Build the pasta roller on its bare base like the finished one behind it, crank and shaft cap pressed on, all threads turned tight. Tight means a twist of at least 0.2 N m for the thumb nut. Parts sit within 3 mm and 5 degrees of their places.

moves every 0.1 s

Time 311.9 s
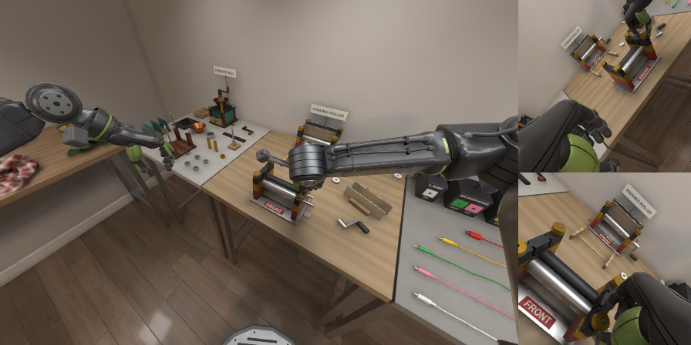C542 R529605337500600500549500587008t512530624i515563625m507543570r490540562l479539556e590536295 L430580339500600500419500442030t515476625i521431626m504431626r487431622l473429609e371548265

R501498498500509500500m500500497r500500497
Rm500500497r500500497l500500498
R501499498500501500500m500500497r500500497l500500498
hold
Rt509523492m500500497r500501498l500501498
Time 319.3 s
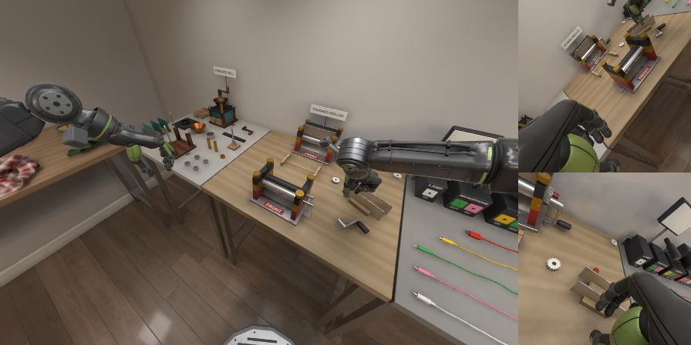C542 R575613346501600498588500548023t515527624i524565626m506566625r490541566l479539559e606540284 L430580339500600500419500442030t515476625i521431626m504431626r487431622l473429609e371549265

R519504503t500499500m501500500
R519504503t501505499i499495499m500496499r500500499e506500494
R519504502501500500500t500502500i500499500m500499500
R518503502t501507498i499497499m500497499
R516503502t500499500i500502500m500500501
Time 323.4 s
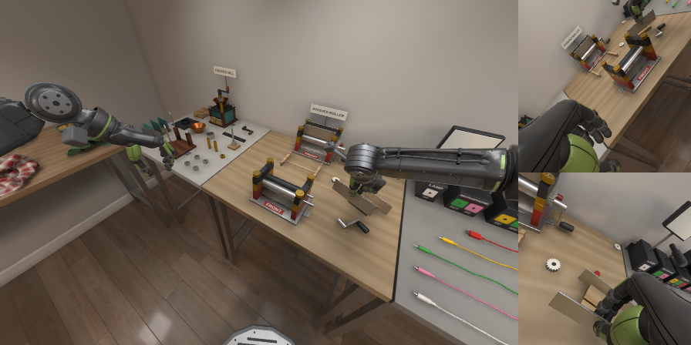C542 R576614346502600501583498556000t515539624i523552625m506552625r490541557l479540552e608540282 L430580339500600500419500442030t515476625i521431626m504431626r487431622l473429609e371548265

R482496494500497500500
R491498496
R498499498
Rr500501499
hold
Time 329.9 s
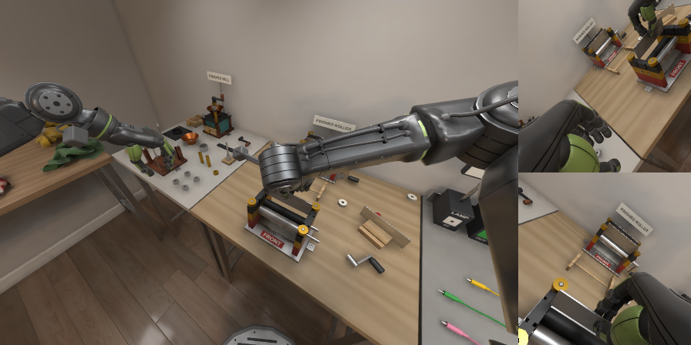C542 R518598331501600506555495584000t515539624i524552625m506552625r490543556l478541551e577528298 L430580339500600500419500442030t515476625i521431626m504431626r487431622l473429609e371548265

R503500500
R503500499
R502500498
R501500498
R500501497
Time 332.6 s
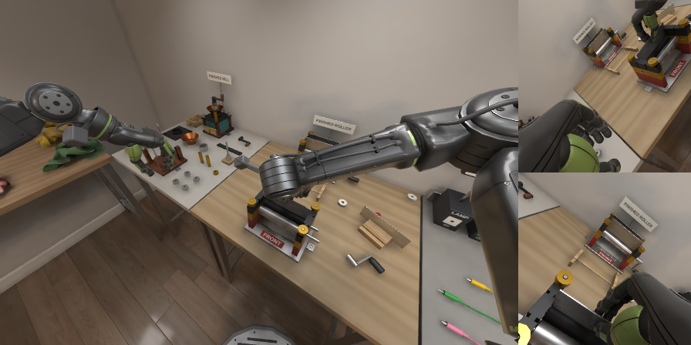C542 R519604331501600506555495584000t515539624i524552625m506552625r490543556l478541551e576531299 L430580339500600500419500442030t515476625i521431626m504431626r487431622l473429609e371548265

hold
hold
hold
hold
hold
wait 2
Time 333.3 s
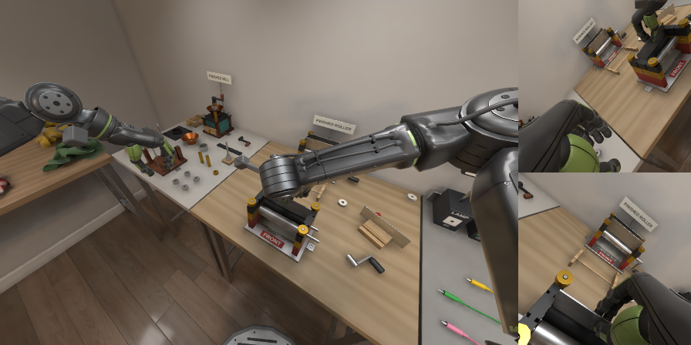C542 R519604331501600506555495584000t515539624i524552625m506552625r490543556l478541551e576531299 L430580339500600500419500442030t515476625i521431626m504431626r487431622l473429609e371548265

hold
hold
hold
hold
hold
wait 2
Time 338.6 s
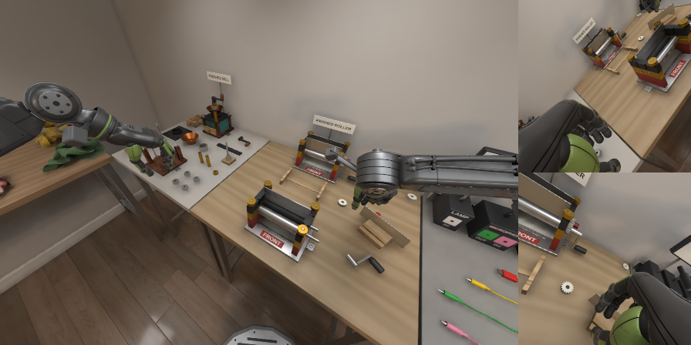C542 R573606328501600502579498562017t515531624i524563626m506563625r490540566l479539559e615536273 L430580339500600500419500442030t515476625i521431626m504431626r487431622l473429609e371548265

R550519496499509500500e522517474
R548519496499508500500e518516476
R543517497499507500500e515515478
R533513497500506500500e511516483
R522508497500504499500e507511489
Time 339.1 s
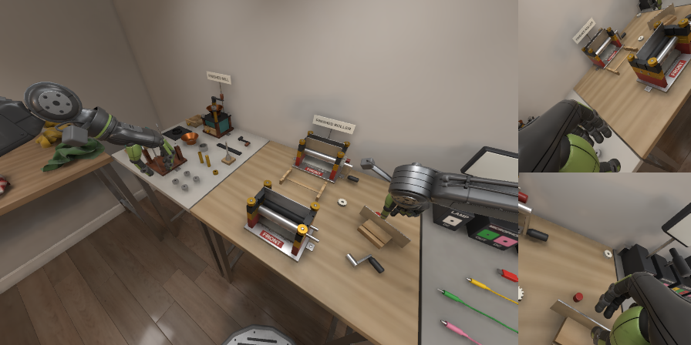C542 R597616326500600500587500550017t515531624i524563626m506563625r490540566l479539559e625545260 L430580340500600500419500442030t515476625i521431626m504431626r487431622l473429609e371548265

R510502499500502499500e503505496
Re500501501
hold
hold
hold
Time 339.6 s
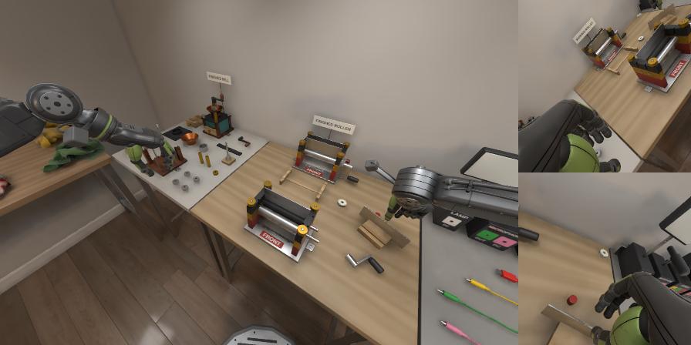C542 R599617326501600499588499548017t515531624i524563626m506563625r490540566l479539559e625546259 L430580340500600500419500442030t515476625i521431626m504431626r487431622l473429609e371549265

R500499498
R499499499
hold
hold
hold
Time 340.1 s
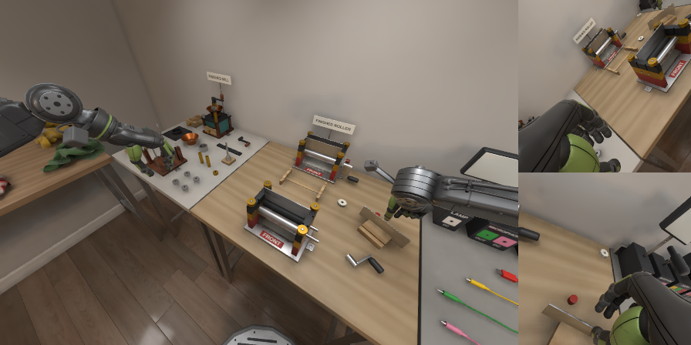C542 R599617326501600499588499548017t515531624i524563626m506563625r490540566l479539559e625546259 L430580340500600500419500442030t515476625i521431626m504431626r487431622l473429609e371549265

R500507499500500501500
R500515499499500502500
R501517499
R501515499500500501500t500504500i500495500m500496500
R500513499
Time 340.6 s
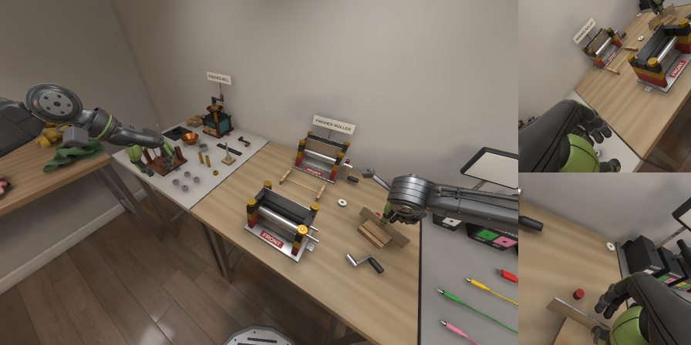C542 R599625326499600498588502548014t515532624i524561626m506561625r490540566l479539559e625549260 L430580340500600500419500442030t515476625i521431626m504431626r487431622l473429609e371549265

R500511499i500494499m500496500
R500506499t500503500i500494499m500496500
Rt500503500i500495500m500496500
Rt500503500m500496500
Rt500504500i500496500m500495500
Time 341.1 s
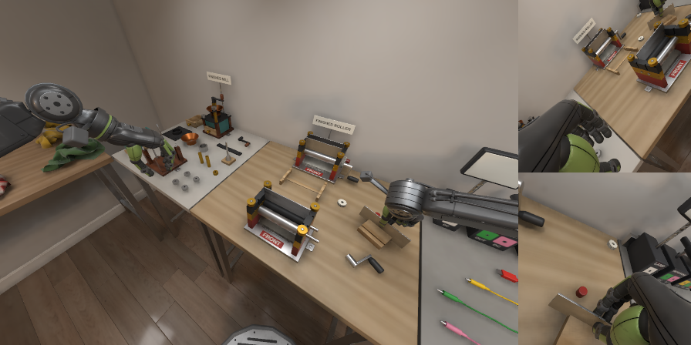C542 R599628326499600499588502548002t515537624i524554625m506555625r490540566l479539559e625550261 L430580340500600500419500442030t515476625i521431626m504431626r487431622l473429609e371549265

Ri500496500m500496500
Rt499500500i500499500m500500499
Rt500505498i499498499m500499499l500500499
Rt501511496i498496498m500496498r500500497l501500497
Rt502514495i498494497m499494497
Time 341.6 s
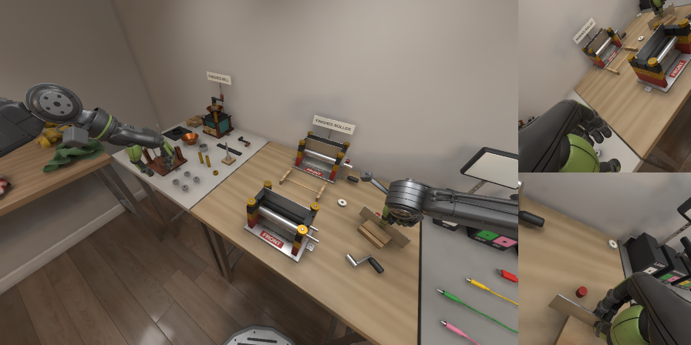C542 R599628326499600499588502548000t515539624i524552625m506554625r490540564l479539558e625550261 L430580340500600500419500442030t515476625i521431626m504431626r487431622l473429609e371549265

Rr500500497
R500497499i499493497m499494497r500500497l501500497
R500489499
R499480500r500500497
R495473500i498494498r500500497l500500498e499489499
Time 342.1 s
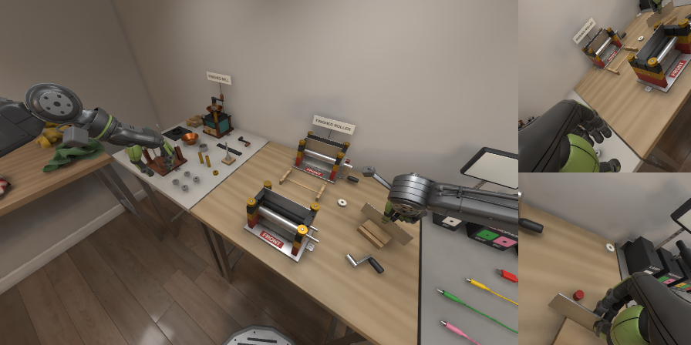C542 R599622327499600499588502548000t515539624i524552625m506553624r491540560l480539554e625549260 L430580340500600500419500442030t515476625i521431626m504431626r487431622l473429609e371548265

R488469499500499500500e498486501
R474469498500496499500e494487509
R461470498501494499500r499501498l500501499e489485517
R455470498501494499500e485483522
R455471498500494500500e481482524
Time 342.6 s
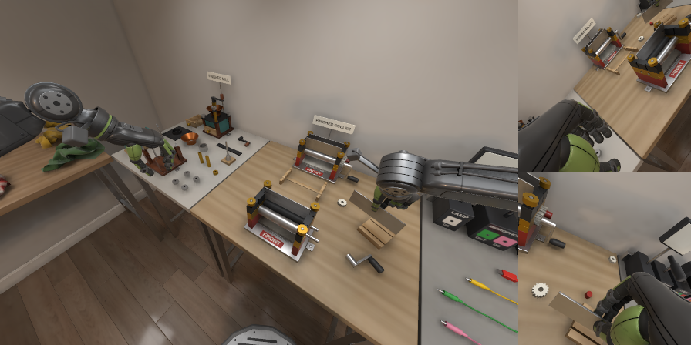C542 R581605326500600500583500555000t515539624i524552625m506553624r490540557l479540552e621540266 L430580340500600500419500442030t515476625i521431626m504431626r487431622l473429609e371548265

R455471498500494500500i498493497r500501499l500501499e479481524
R456470497500494500500e476481524
R455471497500494500500e475480523
R455471498501494500500r500502499l500501499e472479522
R456471498501494499500e470480521
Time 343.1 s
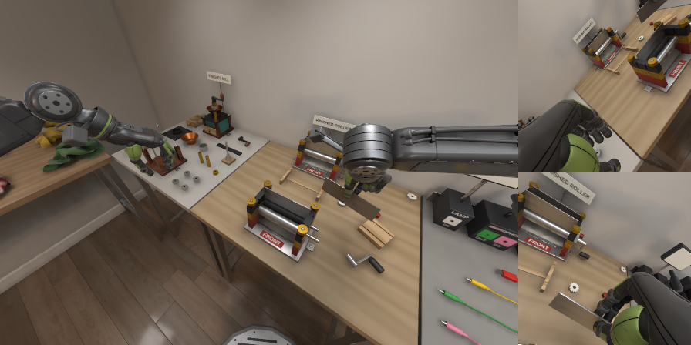C542 R556589326501600501576499565000t515539624i523552625m506553624r490542556l478541551e608529279 L430580339500600500419500442030t515476625i521431626m504431626r487431622l473429609e371548265

R455473497500494499500e468478519
R452480497500493500500e461473517
R450489497500493500500e458477517
R450502497500493500500e457490520
R452513497501493500500e457501522
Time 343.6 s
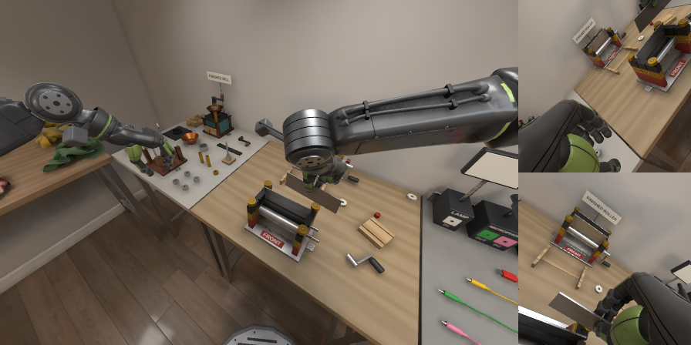C542 R529584325503600501567497574000t515539624i523552625m506553624r490543556l478542551e586518289 L430580339500600500419500442030t515476625i521431626m504431626r487431622l473429609e371548265

R455518498501494500500e458506521
R460520498501495500500e461509518
R474520498500496500500
R488516498
R497509498
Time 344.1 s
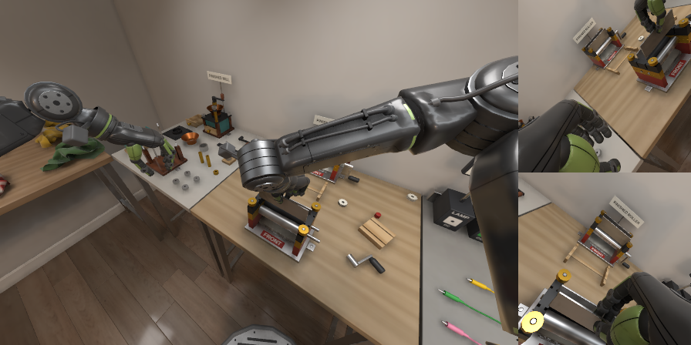C542 R513594324503600502562496578000t515539624i523552625m506553624r490543556l478542551e569523297 L430580339500600500419500442030t515476625i521431626m504431626r487431622l473429609e372548265

hold
hold
hold
hold
hold
hold
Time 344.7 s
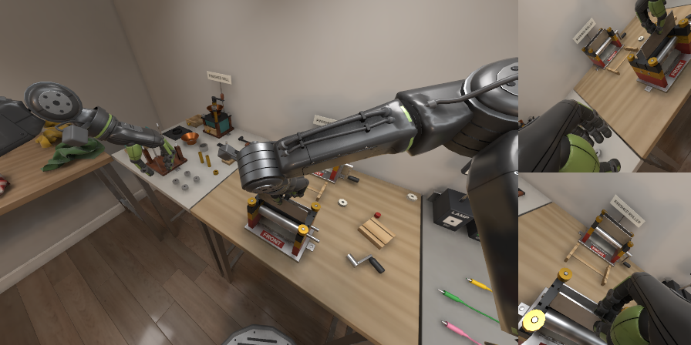C542 R513595324503600502562497578000t515539624i523552625m506553624r490543556l478542551e569523298 L430580339500600500419500442030t515476625i521431626m504431626r487431622l473429609e371548265

R502499499
Rt501513496
hold
hold
R501499499500499500500
R501500500501498500500
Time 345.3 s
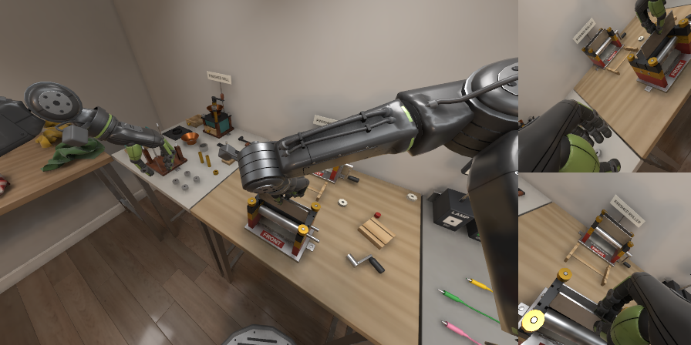C542 R513595324503600502562497579000t515539624i523552625m506553625r490543556l478542551e569523298 L430580339500600500419500442030t515476625i521431626m504431626r487431622l473429609e371548265

R501502500501498500500
R501502499500498500500
R501502499
R501502499
R500502499
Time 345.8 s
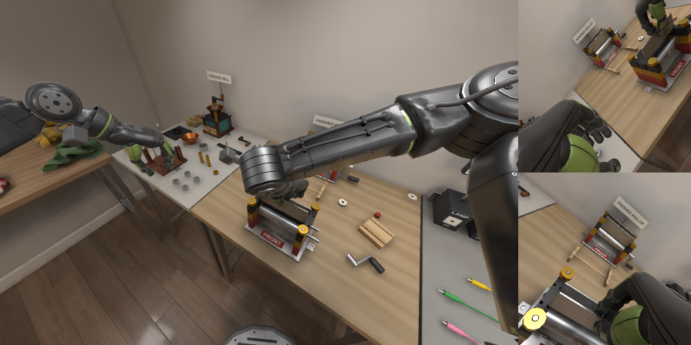C542 R513597324503600503560496580000t515539624i523552625m506553625r490543556l478542551e569524298 L430580339500600500419500442030t515476625i521431626m504431626r487431622l473429609e371548265

R499502498
R500501498
R501500499
R502500500
R502500500
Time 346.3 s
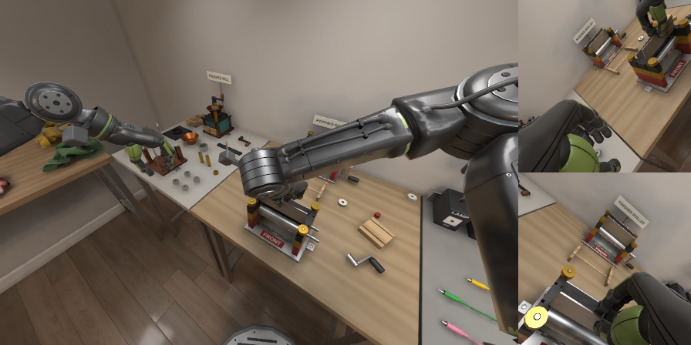C542 R513598324503600503560496580000t515539624i523552625m506553625r490543556l478542551e569525299 L430580339500600500419500442030t515476625i521431626m504431626r487431622l473429609e371548265

R502501500
hold
R501500498
R500501497
R500501498
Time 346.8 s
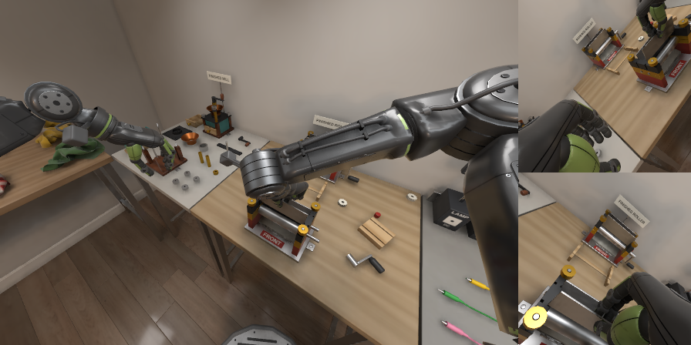C542 R513598324503600503560496580000t515539624i523552625m506553625r490543556l478542551e569525299 L430580339500600500419500442030t515476625i521431626m504431626r487431622l473429609e371548265

R500502499
hold
hold
hold
R500495500
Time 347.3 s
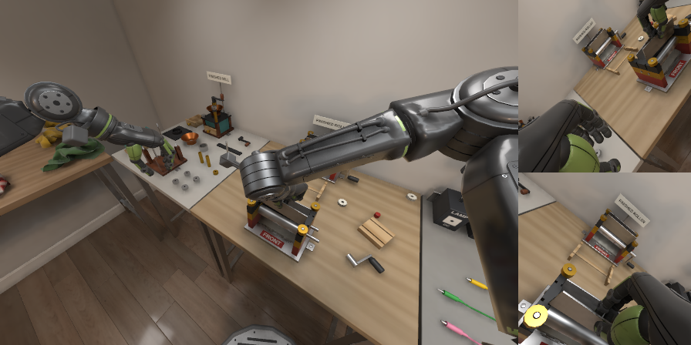C542 R513599324503600503560496580000t514539624i523552625m506553625r490543556l478542551e569526299 L430580340500600500419500442030t515476625i521431626m504431626r487431622l473429609e371548265

R500489500
R501487499
R502488498
hold
R502497499
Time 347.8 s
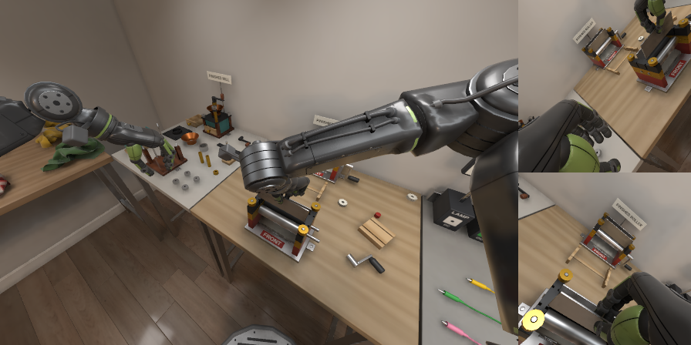C542 R513594324503600503560496580000t514539624i523552625m506553625r490543556l478542551e570523298 L430580339500600500419500442030t515476625i521431626m504431626r487431622l473429609e371548265

hold
hold
L501499499
R500501499500500498500
R499502498499500497500
R499503498499500497500
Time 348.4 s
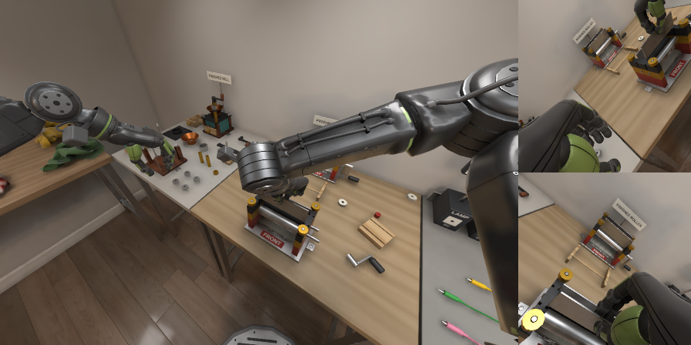C542 R513595324505600502559495580000t514539624i523552625m506553625r490543556l478542551e568523298 L430580339500600500419500442030t515476625i521431626m504431626r487431622l473429609e371548265

R499502499499500497500
R500502499
R501503499
R501503499
R500501498
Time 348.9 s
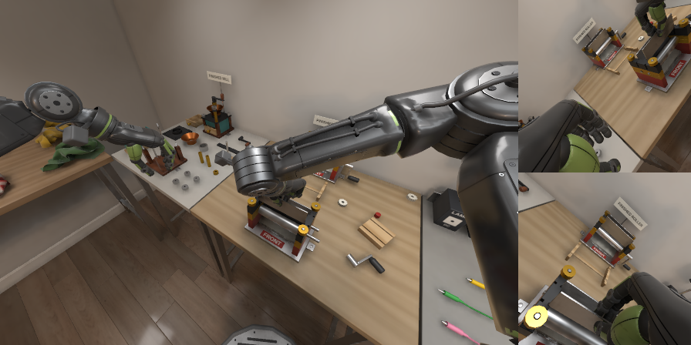C542 R513597324508600501559495580000t514539624i523552625m506553625r490543556l478542551e566524299 L430580339500600500419500442030t515476625i521431626m504431626r487431622l473429609e371548265

R500500499
R501500499e497499500
R502500500e498497499
R502500500e499499500
R502500499
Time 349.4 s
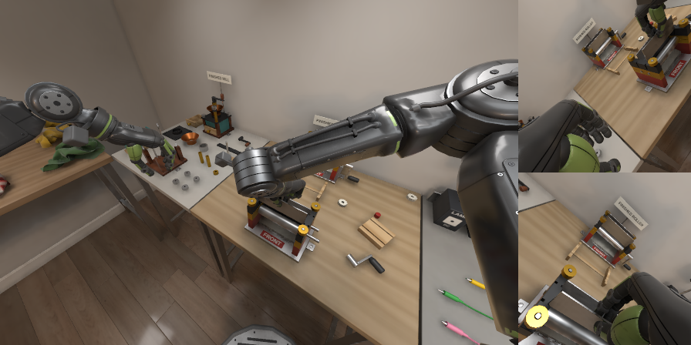C542 R513598324508600501559494580000t514539624i523552625m506553625r490543556l478542551e566524299 L430580339500600500419500442030t515476625i521431626m504431626r487431622l473429609e371548265

R502500498
R502501498
R501501498
R500501498
R500502499t503513495i499494498m500494497
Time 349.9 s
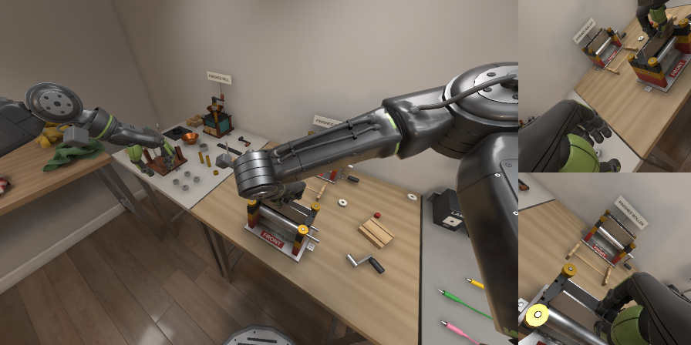C542 R513599324508600501559495580000t514539624i523552625m506553625r490543556l478542551e566525299 L430580339500600500419500442030t515476625i521431626m504431626r487431622l473429609e371548265

hold
hold
hold
R501495499
R501491499
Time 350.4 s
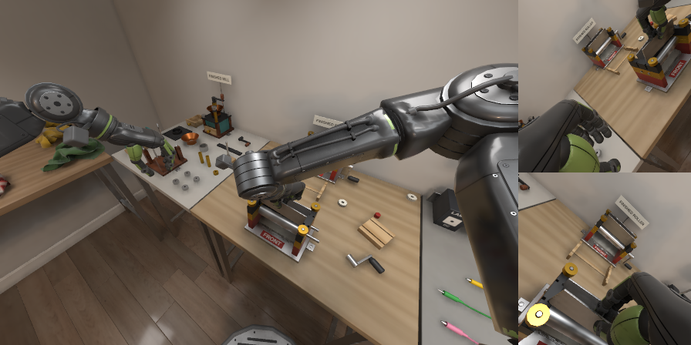C542 R513599324508600501559495580000t515539624i524552625m506553625r490543556l478542551e566525299 L430580339500600500419500442030t515476625i521431626m504431626r487431622l473429609e371548265

R501489499
R501489499
R501490499
R501492499
R501495499
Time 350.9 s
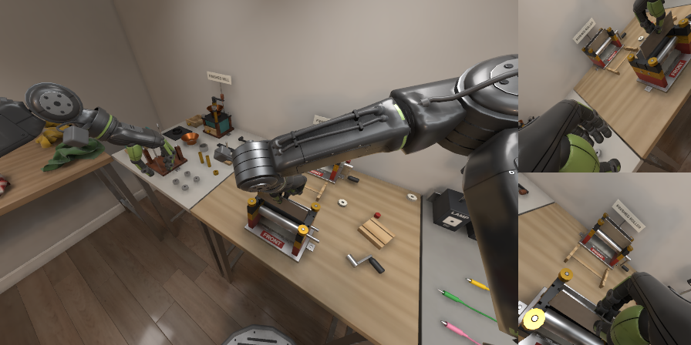C542 R513594324508600501559495580000t515539624i524552626m506553625r490543556l478542551e567522298 L430580339500600500419500442030t515476625i521431626m504431626r487431622l473429609e371548265

hold
hold
hold
R501500499500500499500
R501502499
R501503498500500498500
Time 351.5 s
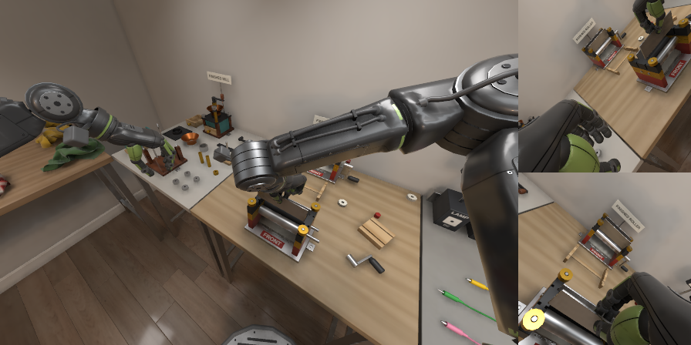C542 R513594324509600501559494580000t515539624i524552626m506553625r490543556l478542551e566522298 L430580339500600500419500442030t515476625i521431626m504431626r487431622l473429609e371548265

R501503498
R501503498499500498500
R501503499
R501503499500499499500
R501503499
